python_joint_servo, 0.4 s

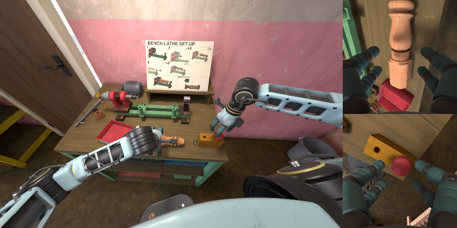R joints 12 95 -17 135 -90 82 -57, 337 -322 143, 2 1 -100, 19 -98 -1, 45, tips 19 -31 131, 19 31 131, -19 30 131, -19 -30 131. L joints 48 19 -73 123 29 -98 64, 388 -33 102, 43 -19 -88, -83 29 -47, 62, tips 19 39 131, 19 -39 131, -19 -39 131, -19 39 131. Torso joints 690. Base. Head -16 49. Camera 126 -24 587, 62 -18 -76, -28 -96 0
right.servo_j([0.207, 1.661, -0.288, 2.355, -1.574, 1.430, -1.001])
right.gripper.move(0.045)
right.move_thumb(0.019, -0.031, 0.131)
right.move_index(0.019, 0.031, 0.131)
right.move_middle(-0.019, 0.030, 0.131)
right.move_ring(-0.019, -0.030, 0.131)
left.servo_j([0.829, 0.333, -1.266, 2.147, 0.509, -1.718, 1.122])
left.gripper.move(0.062)
left.move_thumb(0.019, 0.039, 0.131)
left.move_index(0.019, -0.039, 0.131)
left.move_middle(-0.019, -0.039, 0.131)
left.move_ring(-0.019, 0.039, 0.131)
torso.move(0.690)
base.move(0.000, 0.000, 0.000)
head.move(-0.287, 0.860)

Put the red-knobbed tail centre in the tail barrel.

right.servo_j([0.210, 1.735, -0.318, 2.362, -1.538, 1.380, -1.001])
right.move_thumb(0.019, -0.030, 0.131)
left.servo_j([0.830, 0.329, -1.266, 2.141, 0.513, -1.721, 1.122])
